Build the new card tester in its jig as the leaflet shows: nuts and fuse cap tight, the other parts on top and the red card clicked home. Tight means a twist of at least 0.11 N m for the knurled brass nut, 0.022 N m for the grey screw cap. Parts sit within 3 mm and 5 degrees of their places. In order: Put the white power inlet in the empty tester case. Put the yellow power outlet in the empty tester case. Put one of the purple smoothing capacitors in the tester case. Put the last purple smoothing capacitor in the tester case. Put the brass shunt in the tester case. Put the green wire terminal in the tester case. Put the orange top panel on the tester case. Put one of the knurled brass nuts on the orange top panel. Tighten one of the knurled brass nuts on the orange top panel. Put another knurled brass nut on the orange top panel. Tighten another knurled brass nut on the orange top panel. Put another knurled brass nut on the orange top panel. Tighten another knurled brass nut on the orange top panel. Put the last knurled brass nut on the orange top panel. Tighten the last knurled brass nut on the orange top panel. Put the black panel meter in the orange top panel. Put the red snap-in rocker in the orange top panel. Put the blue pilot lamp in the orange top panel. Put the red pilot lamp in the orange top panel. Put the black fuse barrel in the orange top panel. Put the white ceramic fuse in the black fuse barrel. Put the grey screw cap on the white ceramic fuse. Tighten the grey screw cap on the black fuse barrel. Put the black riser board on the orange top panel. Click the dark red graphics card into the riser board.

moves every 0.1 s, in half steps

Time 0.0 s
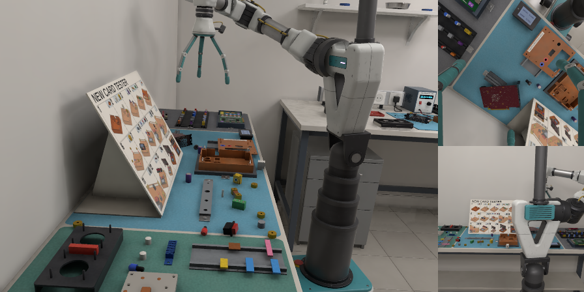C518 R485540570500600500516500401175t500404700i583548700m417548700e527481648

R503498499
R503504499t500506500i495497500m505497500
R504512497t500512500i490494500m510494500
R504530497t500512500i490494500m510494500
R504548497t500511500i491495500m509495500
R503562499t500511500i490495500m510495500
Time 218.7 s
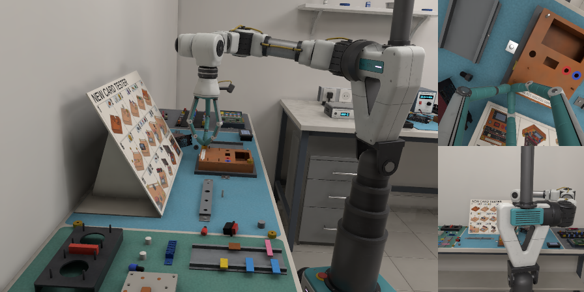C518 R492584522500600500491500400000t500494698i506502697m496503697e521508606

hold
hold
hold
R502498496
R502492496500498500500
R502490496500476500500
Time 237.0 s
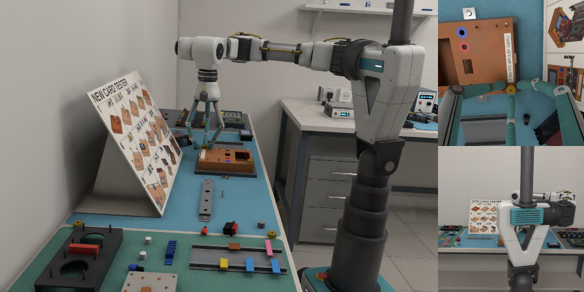C518 R492586522500600500417500556023t500482699i516509700m484509700e521514606

hold
hold
R501500498i499499500m501500500
R501498498t500504500i495497500m504498500
R501496498
Rt500505500i495497500m504497500
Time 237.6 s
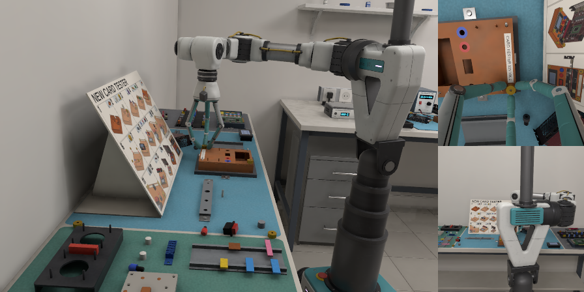C518 R492586522501600500417500556017t500485699i512507700m487508700e521514606

R503496499t500504500i499499500m504497500
Rt500499500m504497500
R503498499500502500500t500505498i491495496m507496497
R503498499500510500500t500516494i477487490m519489491
R503498499500518500500t500523491i471484486m525485487
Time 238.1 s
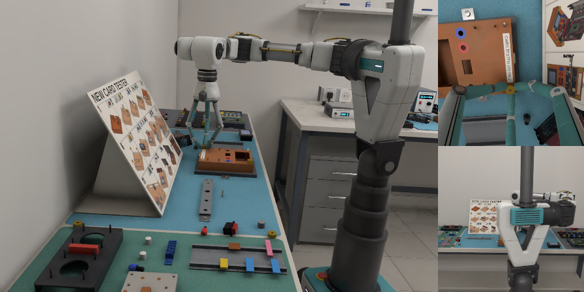C518 R492586522500600500419500558011t500486699i510507699m490506699e521514606

R503496499500526500500t500521492i473484487
R503496499500528500500i475483488
R504496497500528500500
R502496496500526500500
R504496497500522500500
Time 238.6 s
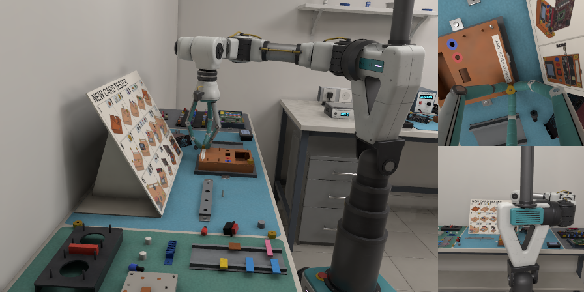C518 R492586522501600500432500573010t500487699i510505699m492507699e521514606

R503496499500520500500i473485487m521483488
R503498499500518500500
R501498498500518500500i472486487m520482489
R502498496500518500500t500522491i470486486m521480488
R502496496500518500500t500525490i467484483m524478486
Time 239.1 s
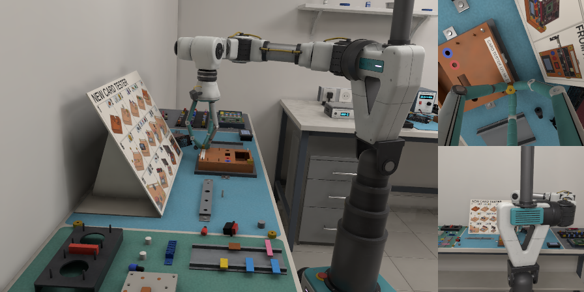C518 R492586522501600500442501582010t500487698i511504699m493507698e521514606

R502496496502516501500t500528488i463482480m527475483
R502496496502514501500t500529487i461481479m529474481
R501498498499512502500m528473482
R503498499499510502500t500528488i461482479
R503498499500508500500
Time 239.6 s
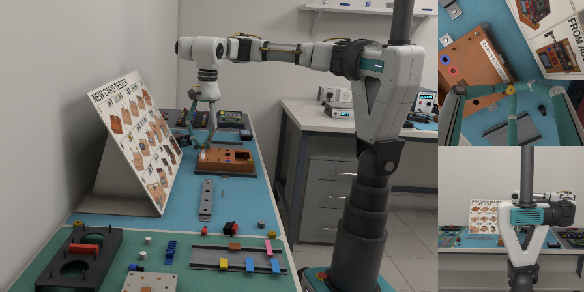C518 R492586522500600500450500587010t500487698i510505699m493507698e521514606

hold
Rm527472482
hold
hold
R501496498500508500500t501528488i461482479m527471481
R501496498500514500500
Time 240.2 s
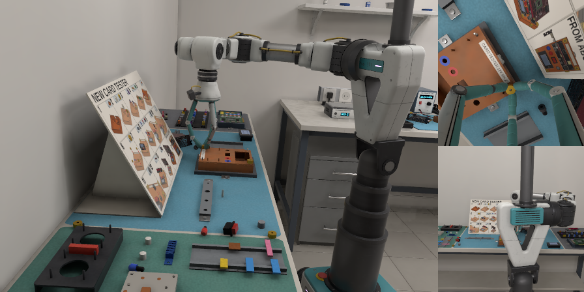C518 R492586522500600500452500588010t500487698i510505699m493507698e521514606

R501496498500518500500t501528488m526470481
R502496496500520500500
R502496496500520500500
R504496497500520500500
R503498499500520500500t501528488i461483479m526469481
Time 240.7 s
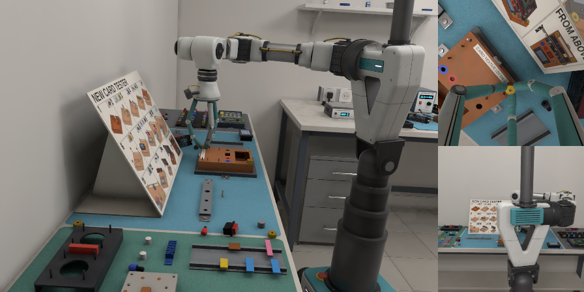C518 R492586522501600500463500593010t500487698i510504699m493507698e521514606

R501498498499520502500
R502498496500516500500
R502496496t501529488i460485479m524468481
R502496496500504500500
Rt501529488i459486479m524466481
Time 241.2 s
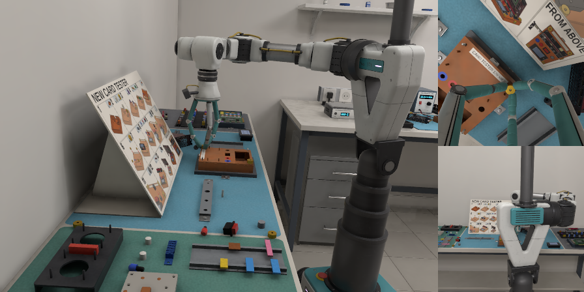C518 R492586522500600500473500596010t500487698i511504699m493507698e521514606

hold
Rt501522492i469488486m522479487
Rt500508498i489496497m506491497
Rt500499500i501500500m499500500
Rt500499500i501501500m498500500
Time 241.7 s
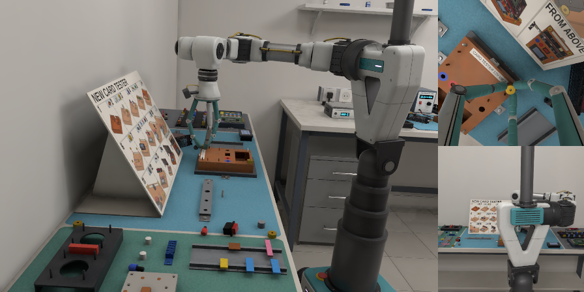C518 R492586522500600500473500596014t500485699i513504700m492509699e521514606

Rt500498500i501501500m498500500
Rt500498499i501501499m498500499
Rt500497499i503501499m498500499
R503498499t500498500i502501500
Rt500501500m499500500
hold
Rt500500501i502502500m497500501
Rt500498501i502503500m496500501
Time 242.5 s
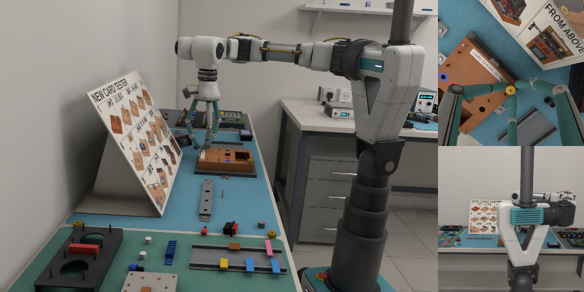C518 R492586522500600500474500596019t500484698i516506700m488510698e521514606

R503496499i501503500m496500501e501494503
R503488499t500498500
R503476499i500501500m498500500
R503468499
R504466497m499500500
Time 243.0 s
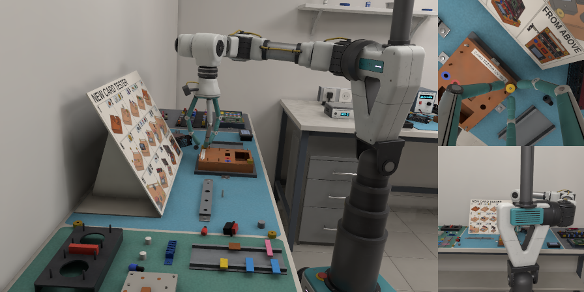C518 R492583522500600500474500596025t500481699i517509700m484510699e521512606

R503476499
hold
hold
hold
R502480496
